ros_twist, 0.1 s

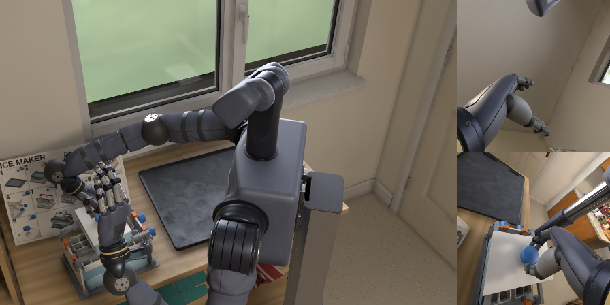R 544 -146 239, 0 0 -100, -97 -23 0, 39, tips 15 19 124, 24 73 125, 6 73 125, -10 42 56, -22 42 51. L 393 168 688, 73 -49 47, 55 4 -83, 96, tips 15 12 123, 21 -106 124, 4 -106 125, -13 -107 122, -28 -104 102. Base. Camera -29 1012 1532, 12 -76 -64, -98 -18 3

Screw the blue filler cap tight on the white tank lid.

right_twist: {linear: {x: 0.000, y: 0.000, z: 0.000}, angular: {x: -0.02, y: 0.02, z: -1.76}}
right_gripper: {position: 0.024}
right_thumb: {thumb_x: 0.000, thumb_y: 0.000, thumb_z: 0.000}
right_index: {index_x: 0.000, index_y: 0.000, index_z: 0.000}
right_middle: {middle_x: 0.000, middle_y: 0.000, middle_z: 0.000}
right_ring: {ring_x: 0.000, ring_y: 0.000, ring_z: 0.000}
right_little: {little_x: 0.000, little_y: 0.000, little_z: 0.000}
left_twist: {linear: {x: 0.000, y: 0.000, z: 0.000}, angular: {x: 0.00, y: 0.00, z: 0.00}}
left_gripper: {position: 0.096}
left_thumb: {thumb_x: 0.000, thumb_y: 0.000, thumb_z: 0.000}
left_index: {index_x: 0.000, index_y: 0.000, index_z: 0.000}
left_middle: {middle_x: 0.000, middle_y: 0.000, middle_z: 0.000}
left_ring: {ring_x: 0.000, ring_y: 0.000, ring_z: 0.000}
left_little: {little_x: 0.000, little_y: 0.000, little_z: 0.000}
cmd_vel: {linear: {x: 0.000, y: 0.000}, angular: {z: 0.00}}
